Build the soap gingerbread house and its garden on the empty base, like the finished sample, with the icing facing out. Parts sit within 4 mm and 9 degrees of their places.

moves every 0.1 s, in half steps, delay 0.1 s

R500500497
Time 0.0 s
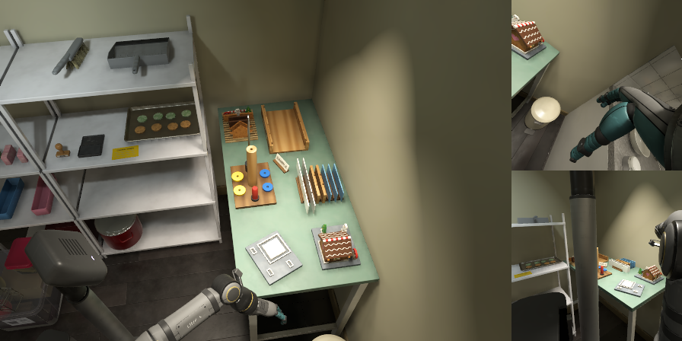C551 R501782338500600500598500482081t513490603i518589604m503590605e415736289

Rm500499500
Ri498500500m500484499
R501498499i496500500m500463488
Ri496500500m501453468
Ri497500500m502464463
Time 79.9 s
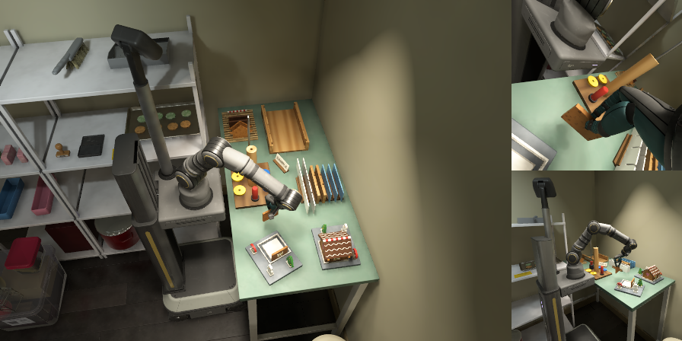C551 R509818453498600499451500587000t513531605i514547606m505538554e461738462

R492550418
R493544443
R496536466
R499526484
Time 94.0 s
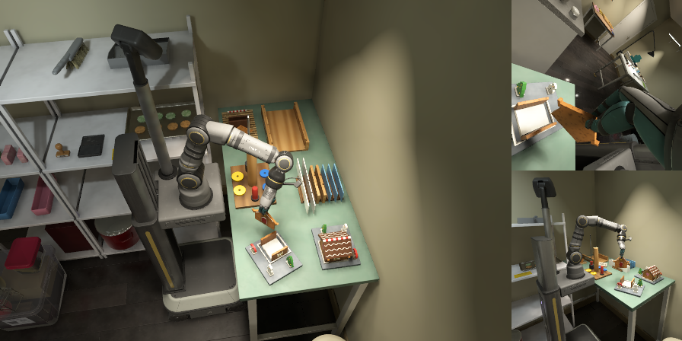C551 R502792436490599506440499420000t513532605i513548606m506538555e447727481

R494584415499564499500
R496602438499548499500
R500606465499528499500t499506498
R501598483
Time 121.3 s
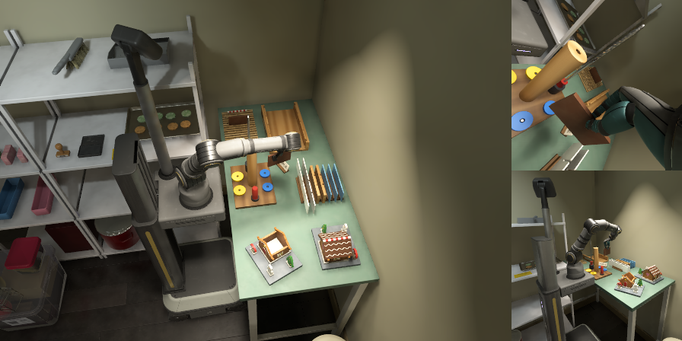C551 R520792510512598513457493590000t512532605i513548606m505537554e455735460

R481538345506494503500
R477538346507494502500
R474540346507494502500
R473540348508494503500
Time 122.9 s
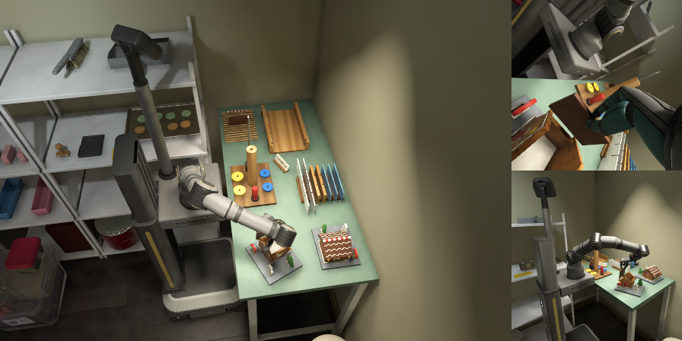C551 R506814436509595529449479583000t512532605i513548606m505537554e449756432

hold
Rt501509498i502489496m500501499
hold
R503500503
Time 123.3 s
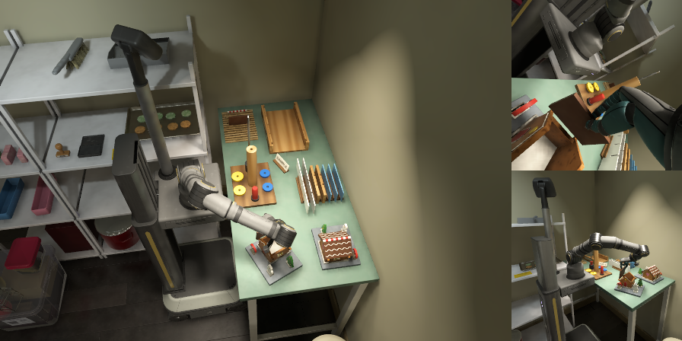C551 R506814436509595529449479583000t512531605i513547606m505538554e449756432

R501500504
hold
hold
R500498500
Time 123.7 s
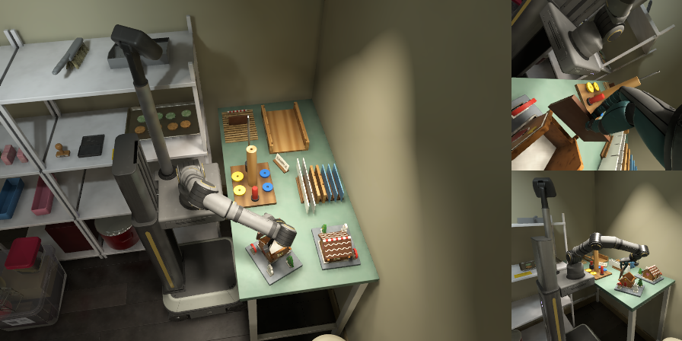C551 R506815436509595529449479583000t512531606i514546606m505538553e449756432

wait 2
R501500501500506500500
R501502501497516500500
R499504501497520500500
R500504500
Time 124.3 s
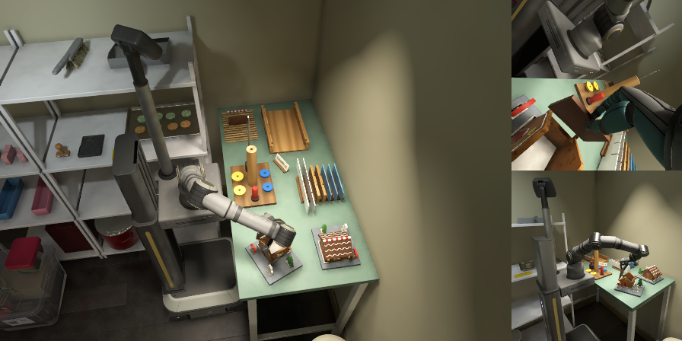C551 R507815436509595528452480585000t512531606i514546606m505538553e448755432

R500506500
R501508501t502510497i501491497
R501508501
R501508501
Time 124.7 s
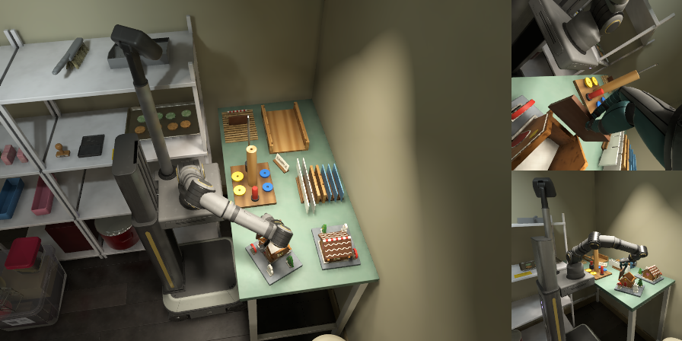C551 R506816436511596527457480588000t512531605i513547606m505538553e447755432

hold
hold
R500500500
R500500500
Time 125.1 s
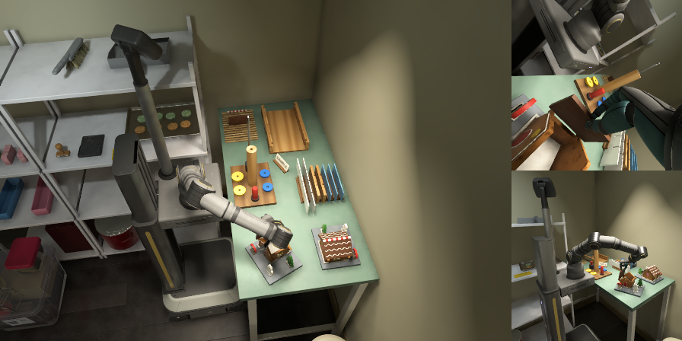C551 R506817436511596527457480588000t512531605i513547606m505538553e447755432

hold
hold
Rt501505499i501495499
R501500499t499500500i500499500
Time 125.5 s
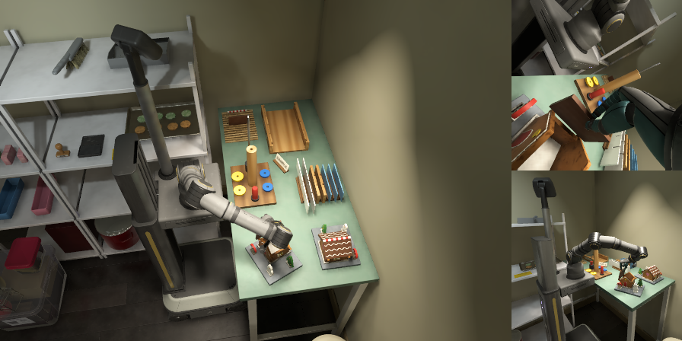C551 R506817436511596527457480588000t512531605i513547606m505538553e447755432

R504502496t500499500i500501500
R506508492t500499500i500502500
R510512488t501498499i500502499
R510516485t501497499i500503499
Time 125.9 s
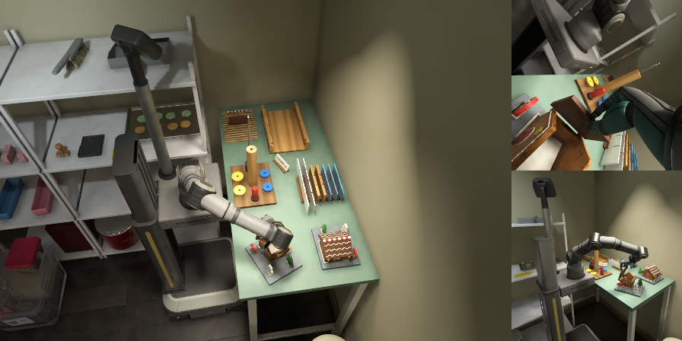C551 R507818435511596527457480588002t512529606i513549606m505538553e448756431

R512520483t501493499i499507499m500499503
R509520483t500493500i499508500
R509520486t500495500m500499506
R509518489m500500504
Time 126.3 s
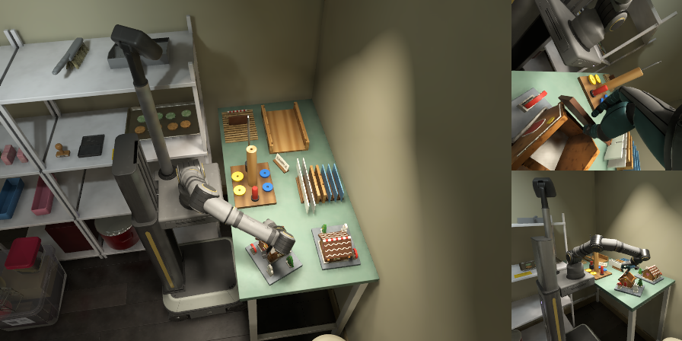C551 R509821432511596527457480588012t512522605i513556605m505537557e450760430

R507516490m500500503
R504514493m500500502
R504506493t500501500i500499500m500500502
R506498492
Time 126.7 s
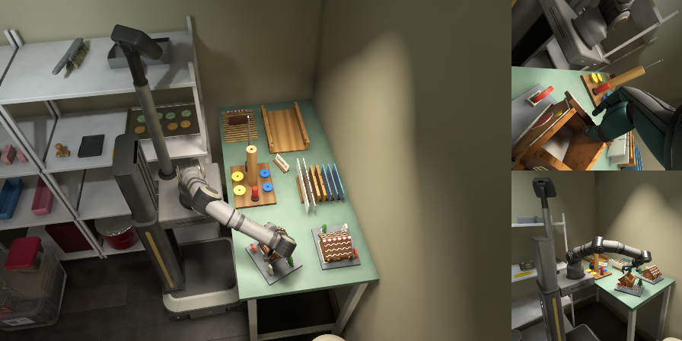C551 R510824431511596527457480588013t512521605i512557606m505537560e451762430

R509488489m500500502
R509480486
R507472490
R506468497
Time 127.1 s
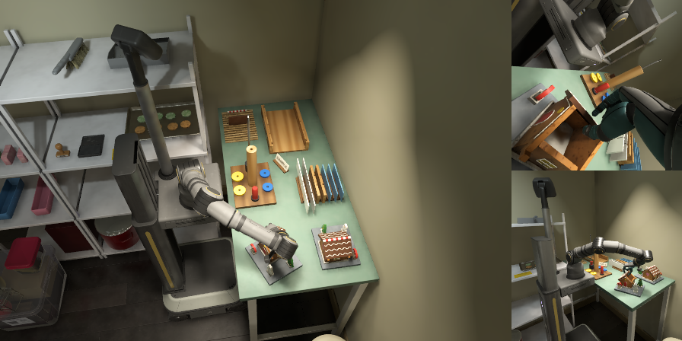C551 R511821429511596527457480588012t513522605i513557606m505537562e453763430

R504464519
R504460543499502501500t500503500i500496500
R507456575497504503500t501506499i501495499
R512454604494506503500t500503500i500497500
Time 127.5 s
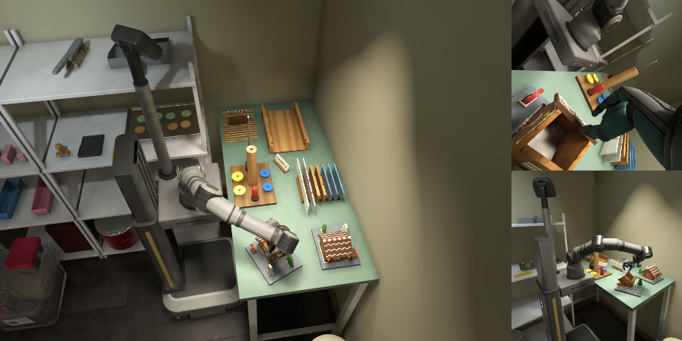C551 R512815434511596526458481589008t513524605i513554605m505537562e451757432

R517452627494506503500
R519452638494506503500
R522452647496506504500e494446546
R523454648494506505500e498452548
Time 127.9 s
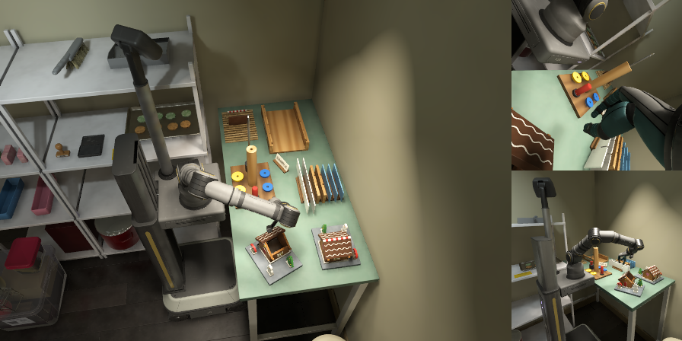C551 R514808453510597522461484590007t513526605i513553606m505537562e449749437

R525454649493508504500
R522454649493508504500
R522456649493508504500
R520456651493508504500
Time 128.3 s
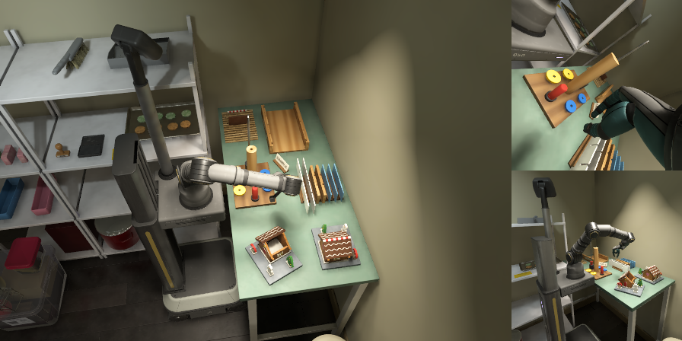C551 R519799481508598517466487593007t513526605i513553606m505537562e451739449

R517458651493508504500
R515458650494508503500
R510460652494508503500
R508462652494508503500
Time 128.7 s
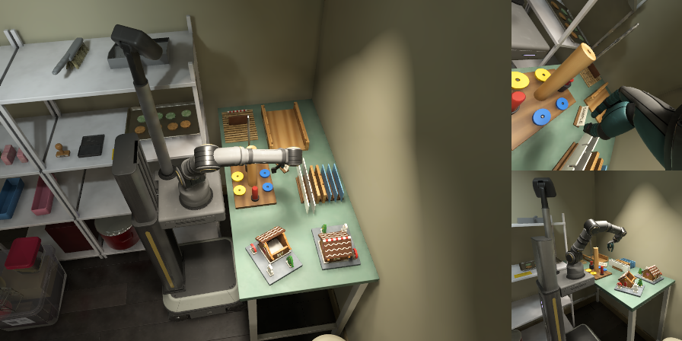C551 R521792506507599512470491595007t513526605i513553606m505537562e454735458

R503462653494508503500
R498464653494508503500
R491466651494508503500
R485470651496508501500
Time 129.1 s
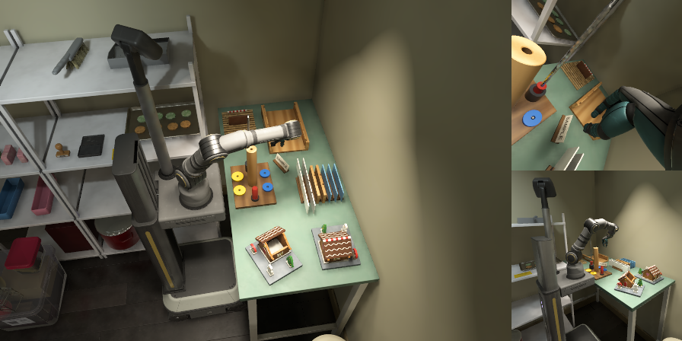C551 R521786531505600507475494597007t513526605i513553606m505537562e459734468

R475474649496506501500
R467476649497506500500
R457480647497506500500
R450486645500508500500
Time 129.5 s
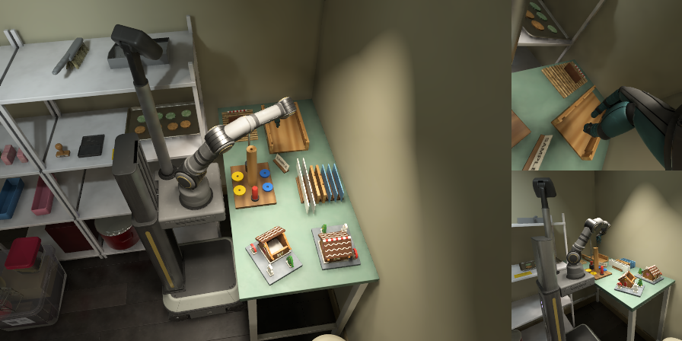C551 R517783554504600504478497597007t513526605i513553606m505537562e463734476

R440492641500508500500
R432498638501506499500
R423506632503506497500
R416514627
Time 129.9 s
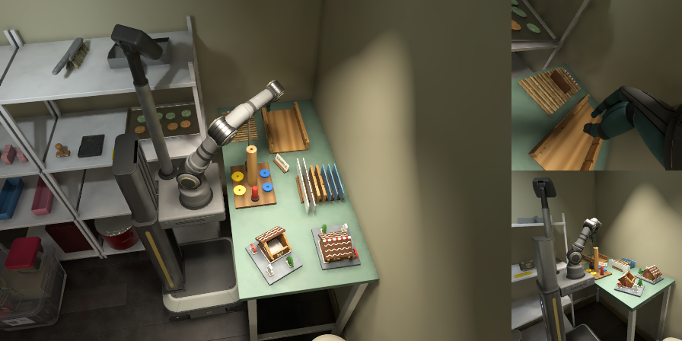C551 R507782578504600503482498598007t513526605i513553606m505537562e464735488

R410526620504504496500
R404536614506504497500
R402550606506504497500
R405564597506504497500
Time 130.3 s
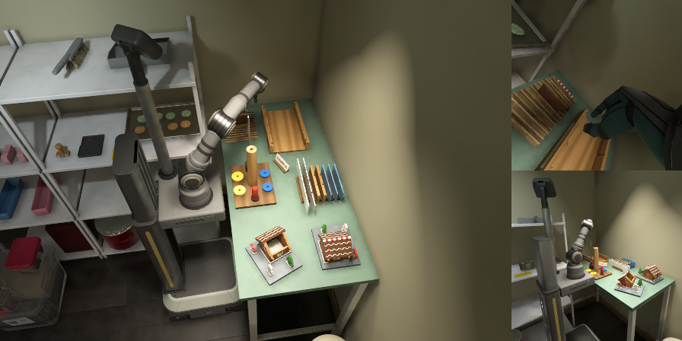C551 R490787601506600505484496599007t513526605i513553606m505537562e463736501

R409582585506502497500
R418600574506502497500
R434618556506502497500
R452630539
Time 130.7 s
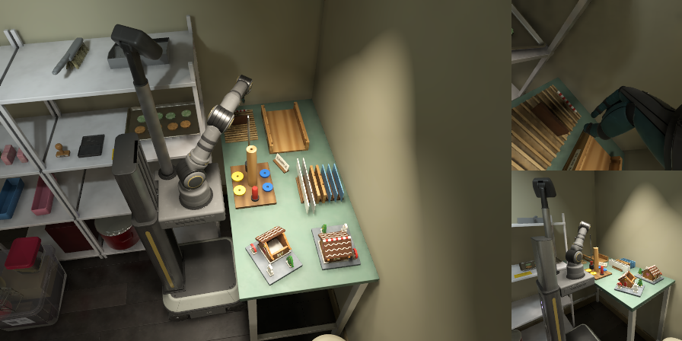C551 R476803614508599508486493599007t513526605i513553606m505537562e461740511

R471626522503500497500
R484612509
R494586503
R499562499
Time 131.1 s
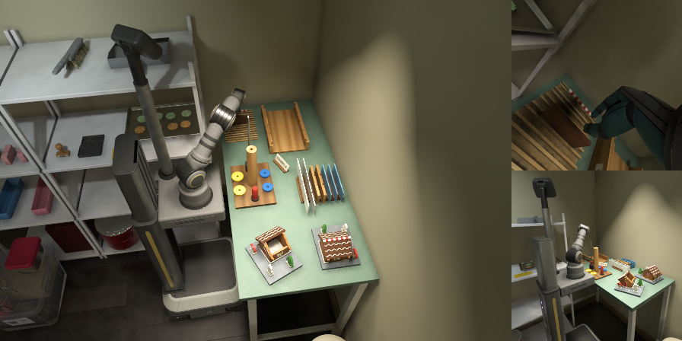C551 R472823618509599509486492599007t513526605i513553606m505537562e463745517

R501534499
R500516497
hold
hold
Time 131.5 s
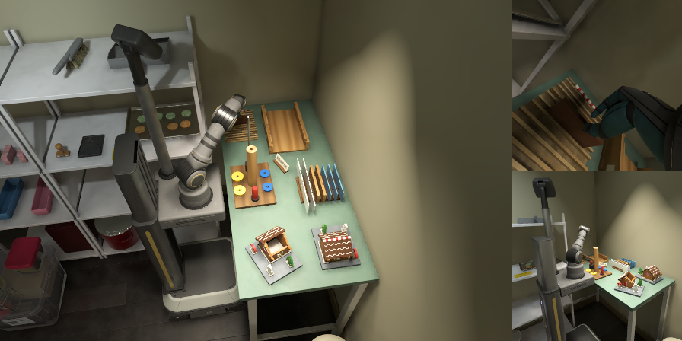C551 R472827618509599509486492599007t513526605i513553606m505537562e464747519

hold
hold
hold
hold
R502496496
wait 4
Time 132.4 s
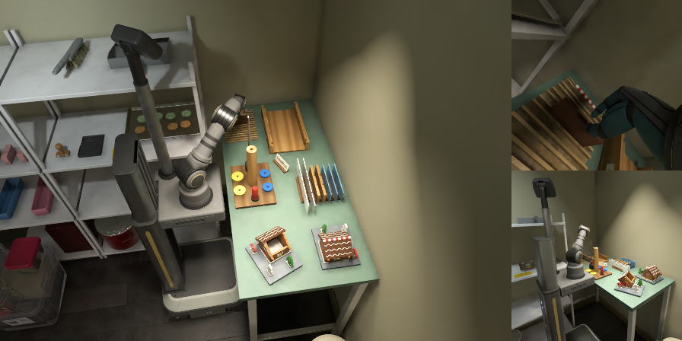C551 R472827617509599509486492599007t513526605i513553606m505537562e464746518

R499506499
R499514499503502500500
R499522499
R500524497t500504500i501496500
R500520497t500506500i501494500
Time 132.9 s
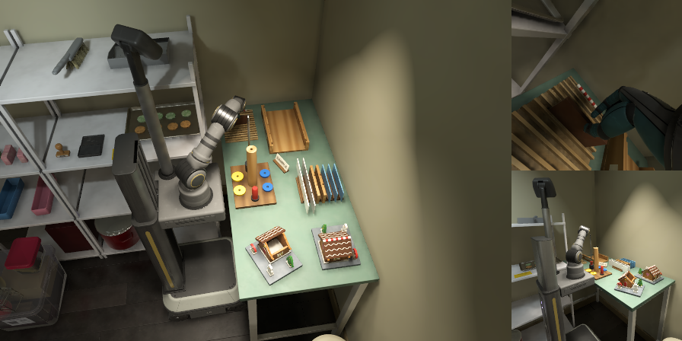C551 R471830617509599510487491599006t513526605i513552606m505537562e464747519

R501516499t500506500i501494500
R501508499t500506500i501494500
Rt500502499i500497499
Rt501506497i501493497m500500499
